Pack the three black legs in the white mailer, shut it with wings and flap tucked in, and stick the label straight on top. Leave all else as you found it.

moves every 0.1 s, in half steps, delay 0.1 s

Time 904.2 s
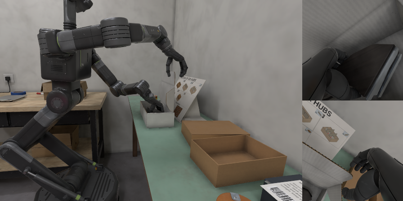C512 R533515478500600500598500519049t515515624i521580626m504577625r488578622l473583610e470476406 L510586500495599510410500457047t514485624i521423625m504423625r487425622l472413610e440548546

R481498592t500504500i500495500m500495500r500495500l500497500 L497452501t500509500i500488500m500491500r500490500l500493497
R481498592t500504500i500494500m500495500r500495500l500497500 L500408500t501507500i500492500m500494500r500492500l500493497
R481496592t500504500i500494500m500495500r500495500l500497500 L499384502t501503500i500498500l499493497
R481496588t500504500i500494500m500495500r500495500l500497500e509492575 L496388514l499495498e533468507
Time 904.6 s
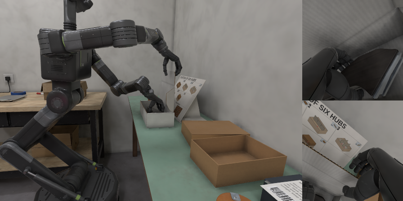C512 R529515496500600500598500519038t515520625i521573626m504571625r488572622l473579610e474475421 L510574500495599510410500457063t515492624i521413625m504415625r487416622l473409609e444544545

R487498556t500504500i500494500m500495500r500495500l500497500e504492548 L487410542498506499500t500499500l499497499e520480539
R493498522t500504500i500493500m500495500r500495500l500497500 L480430571496512499500i500501500l499499500e500492569
Rt500505500i500493500m500495500r500495500l500497500 L472446594494514498500l500501500e488494602
Rt500505500i500493500m500495500r500495500l500497500 L471454603494516498500l500502501e480484618
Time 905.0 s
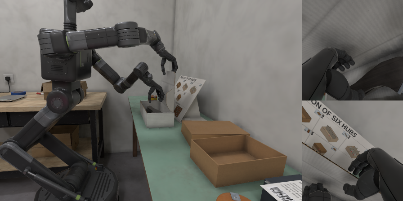C512 R527515506500600500598500519026t515524625i521565626m504565625r488566622l473576610e475474427 L507557510496600508408500461061t515491624i521415625m504415625r487415622l472407608e445541558

Rt500505500i500493500m500495500r500495500l500497500 L468458608494516498500l500503501e470484619
Rt500505500i500493500m500495500r500495500l500497500 L468458608494516498500l500504501
Rt500505500i500493500m500495500r500495500l500496500 L468460608494516498500
R498498499t500505500i500493500m500495500r500495500l500496500 L472456608494516498500
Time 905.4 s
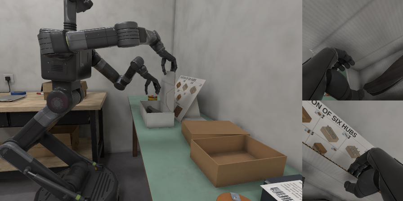C512 R527515506500600500598500519013t515530625i521557626m504559626r488560622l473572610e475474427 L501548532499600504404500472061t515491624i521415625m504415625r487415622l473412609e437539581

Rt500505500i500494499m500495500r500495500l500495500 L485454600496514499500l500501500
Rt500505500m500494500r500495500l500495500 L505448591496512499500
Rt500505500m500495500r500495500l500494500 L535440575
Rt500501499m500499499r500495500l500493500 L554436564
